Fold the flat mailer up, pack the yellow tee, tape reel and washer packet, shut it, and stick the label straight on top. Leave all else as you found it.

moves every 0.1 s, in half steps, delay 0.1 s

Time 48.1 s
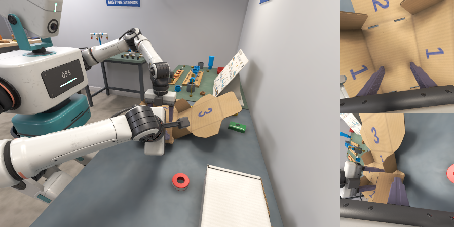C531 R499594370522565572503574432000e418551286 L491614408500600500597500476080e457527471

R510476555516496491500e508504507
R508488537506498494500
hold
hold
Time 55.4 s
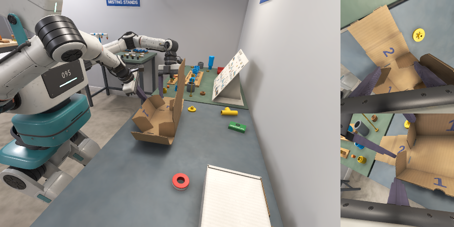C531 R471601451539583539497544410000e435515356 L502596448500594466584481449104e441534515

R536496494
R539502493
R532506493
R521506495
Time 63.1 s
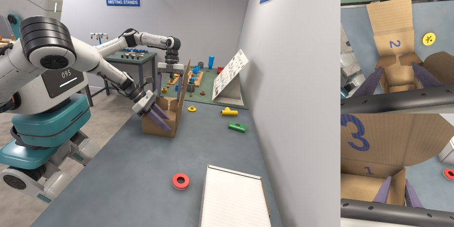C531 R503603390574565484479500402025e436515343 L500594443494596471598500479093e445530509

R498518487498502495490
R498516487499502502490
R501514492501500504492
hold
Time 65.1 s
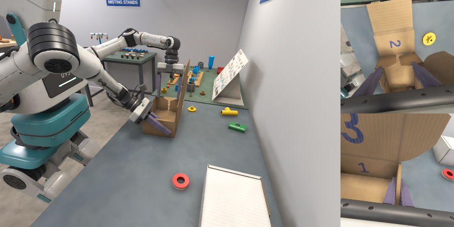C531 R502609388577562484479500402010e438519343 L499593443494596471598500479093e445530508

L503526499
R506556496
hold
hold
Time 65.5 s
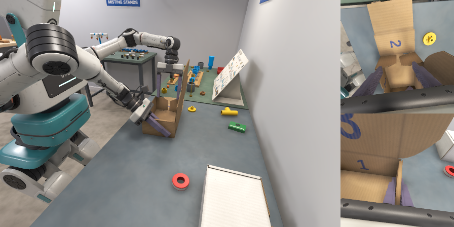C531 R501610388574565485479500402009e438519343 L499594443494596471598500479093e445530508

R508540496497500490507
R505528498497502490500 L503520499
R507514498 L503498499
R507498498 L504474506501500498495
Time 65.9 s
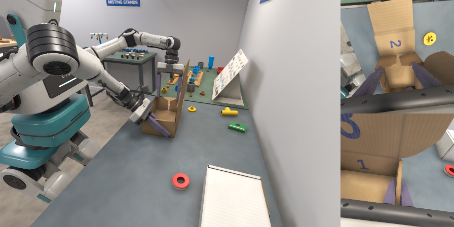C531 R501610389574566485479500402017e437519343 L499593443493596472598501479094e445529508

R508486496 L513464541508500496500
R506478496 L520470580515502495489
R503484499 L523480595518502496500
R500494500499500496491 L522486599520502497494e487486508
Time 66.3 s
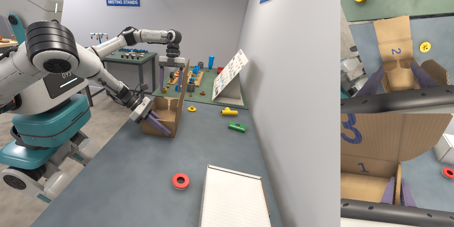C531 R502607388576562483479500402016e437517343 L503587458496598480598500478083e442527510

L522494597521502495500e486488510
L522504597521502495494e490496511
L522510599521502495500
R499502496 L524512600521504495494
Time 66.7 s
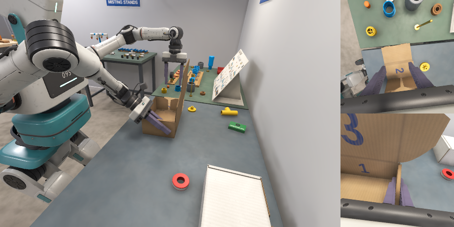C531 R502606388577561484479500402009e437517343 L508587479499600496597500476071e440526513

R493502478 L524510600521504495500
R486502457500502500500e490488475 L522512597521502495494
R483502447 L521514595519502494500
R483502447500502500500 L521520595519502494495
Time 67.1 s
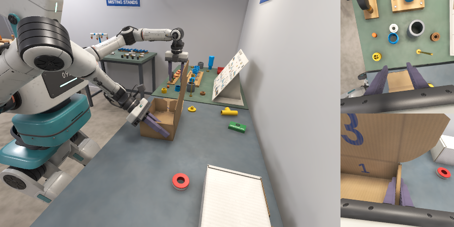C531 R499606381577561483478500402009e435515338 L513589501503599510597499474059e439528515

R481502446 L521536590518502496500e500510506
R481502446500502500500e492502450 L518546579518502496500e502518507
R483502447e493516442 L510532548
R484502450500504500500e491512448
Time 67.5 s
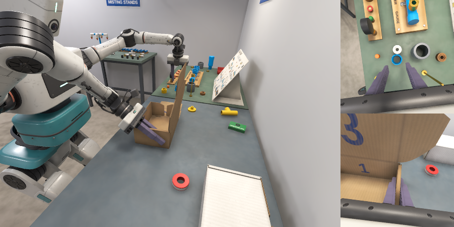C531 R495606369577561482477500403009e432515326 L516597517506598521596500473054e439531517

R490502469 L502500501
R497502490
hold
hold
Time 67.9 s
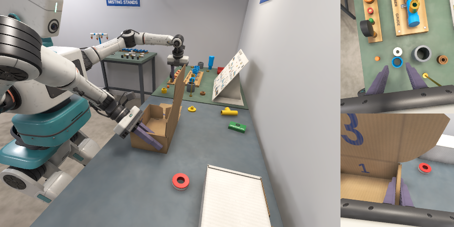C531 R494606365577561481476500403009e431515323 L517597517506597521596500473054e439531517

hold
hold
L499500497
hold
hold
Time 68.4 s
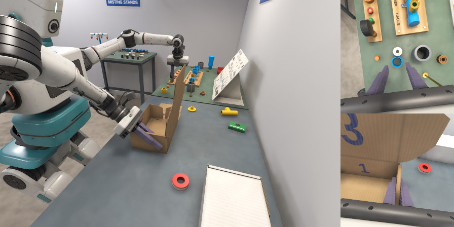C531 R494606365577561481476500403009e431515323 L516596517506597521596500473054e439531517

L500500500
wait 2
L500524506500500500497
L502548511
L503558514
L504554512
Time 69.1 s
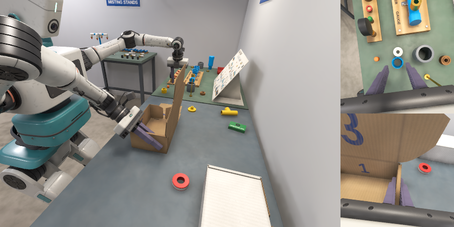C531 R494606365577561481476500403009e431515323 L517603519506597521596500473054e439535518

L503542510
L502530507500500500497
L501516503
hold
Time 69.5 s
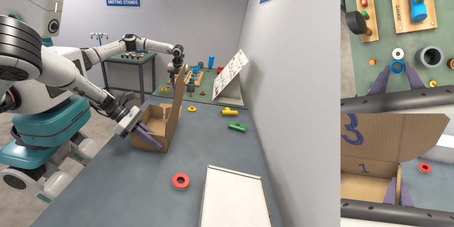C531 R494606365577561481476500403009e431515323 L517611520506598521596500473048e440537518

hold
L500498500500500500497
hold
L500500500500500500497
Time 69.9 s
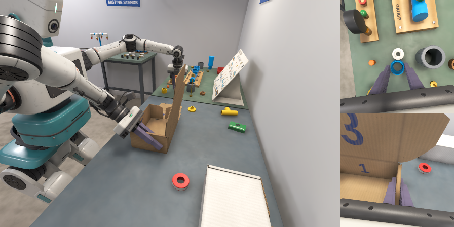C531 R494606365577561481476500403009e431515323 L517611520506598521596500473045e439537518

hold
L502500501500500500497
hold
L500502500500500500497
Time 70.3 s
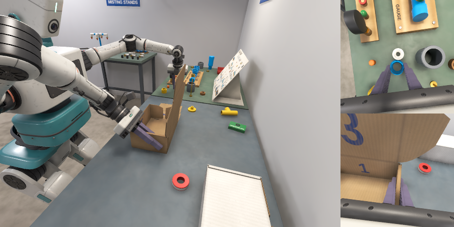C531 R494606365577561481476500403009e431515323 L517611521506598521596500473039e440537518

hold
hold
L500500500
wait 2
L499490491
L497478480
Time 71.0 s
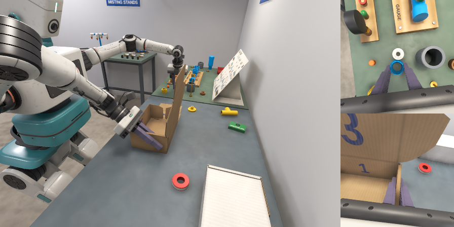C531 R494606365577561481476500403009e431515323 L517611520506598521596500473039e439537518

L492478457
L487490436
L487502429
L488514438
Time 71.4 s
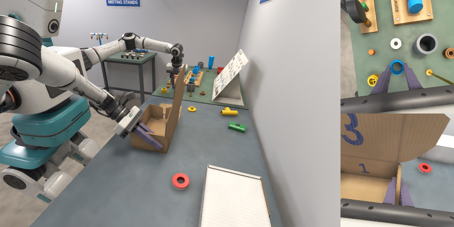C531 R494606365577561481476500403009e431515323 L515608508506597522596500473039e440535517

L491520465
L498518489500500500515
L501510498
L500504500
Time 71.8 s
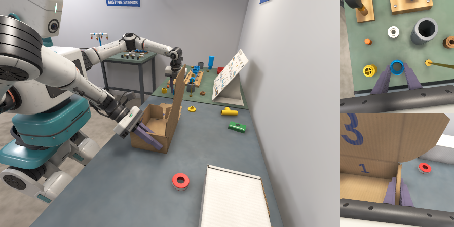C531 R494606365577561481476500403009e431515323 L514611503506597522596500473051e440535516

hold
hold
hold
L499458491e498476493
L497422478499508502482
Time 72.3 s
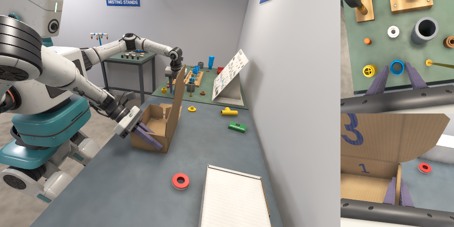C531 R494606365577561481476500403009e431515323 L513611503506597522596500473054e440534516

L498432459498538506500
L501468445496570511464
L503482439495584515500
L504486436495586515479
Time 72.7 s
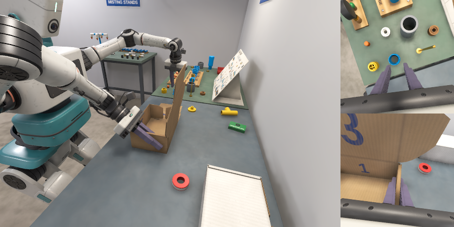C531 R494606365577561481476500403009e431515323 L513598493508598517580504440019e441530514

L507494432495588513500
L510502429495588513500e524500468
L512512424495586515500e530504458
L515522423493584513493e536512453
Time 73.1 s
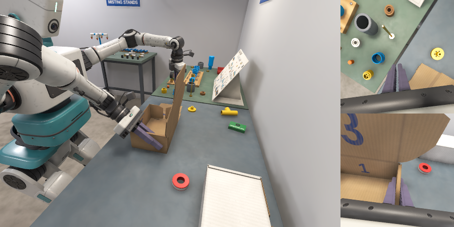C531 R494606365577561481476500403009e431515323 L515597478506599509526507404007e446531507

L513540434494572511500
L511550451497554508500
L506534472499530504500
L501512492
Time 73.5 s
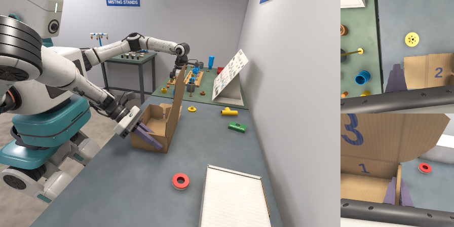C531 R494606365577561481476500403009e431515323 L517606465501600504477504403000e452535500

L500500500
hold
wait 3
L501498503
hold
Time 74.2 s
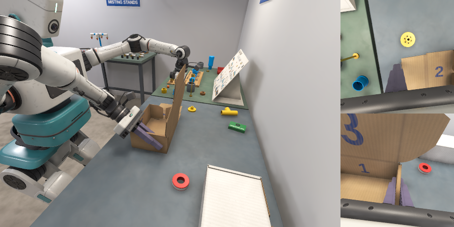C531 R494606365577561481476500403009e431515323 L517606465501600504476504403000e452535500

hold
hold
L501530498
L501556498
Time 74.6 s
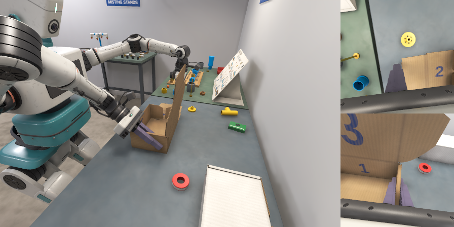C531 R494606365577561481476500403009e431515323 L518608465501600503476504403000e452536500

L500546500499502502500
L501520498
L500506494
L498500489
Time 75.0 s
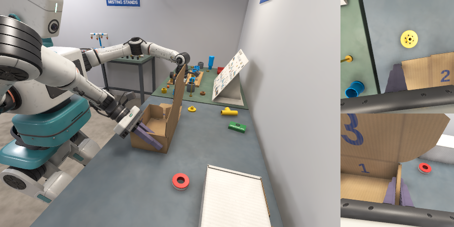C531 R494606365577561481476500403009e431515323 L517614465501600503476503403000e453539500

L498492489500500500500
L498482493
L499472491
L498466487
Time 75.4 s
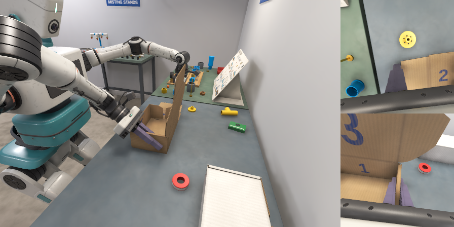C531 R494606365577561481476500403009e431515323 L517611464501600504476504403000e453538499

L496462482
L494460476
L493462472
L493466468
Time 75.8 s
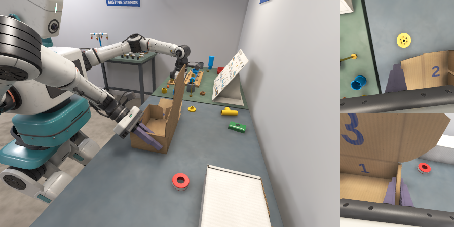C531 R494606365576561481476500403009e431515323 L516603460501600504476504403000e452534498

L491468465
L491474461493500502500e500482487
L488482455475500506500
L488492451455500512500
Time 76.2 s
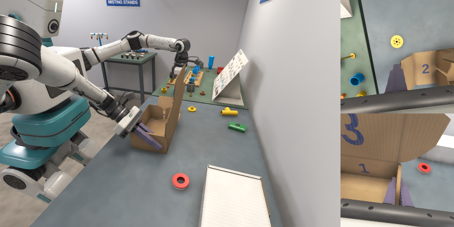C531 R494606365576561481476500403009e431515323 L515596453500600497476497403000e452531496

R503502503500498500500 L488504451441500515500
L490514452434500517500
R501502503 L495530473440500514500
L499548491452500510500e498576529
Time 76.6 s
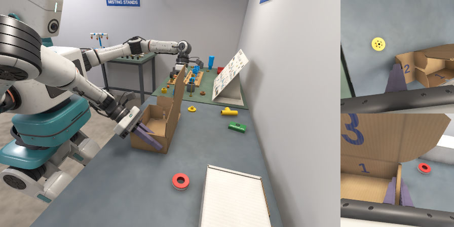C531 R494606365577561481476500403009e431515323 L513599444488588454479453414000e451543504

L499556497469500508500e498578516
Re501502498 L497548497484500503510e497572508
L497514490491500497509e491542514
L498480487493500491528e487510519
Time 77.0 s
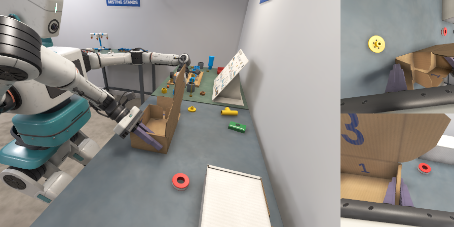C531 R494606365577561481476500403009e431515323 L512607444487579440480439423000e450557508

L499464480485502488500e484506522
L496464475477502487537e484532522
L495468466472504490500e487564508
L496474463470504494500e493582489
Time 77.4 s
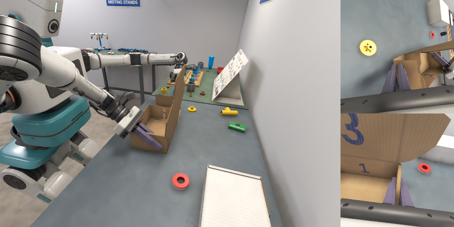C531 R494606365577561481476500403009e431515323 L512599439492570429473430434026e447564511

L496488475480502497500e498560487
L498498493e500524494
Le501504498
hold
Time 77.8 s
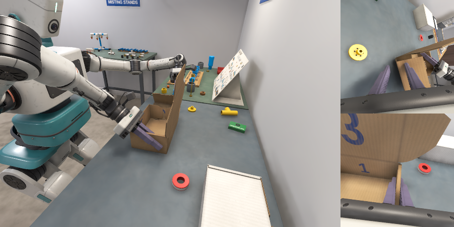C531 R494606365577561481476500403009e431515323 L511597436493563423472425441046e446572510

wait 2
L495492473490502499500
L490482450480504497500e500528487
L487486440482504496500
L486494438487504493500
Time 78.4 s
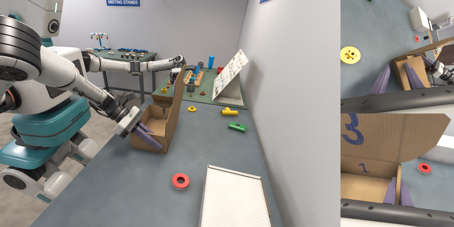C531 R494606365577561481476500403009e431515323 L510595429492556418470420449046e446576508

L477506441492502493500
L469518451501498490500
L475522468530490477500
L487522483556480463500
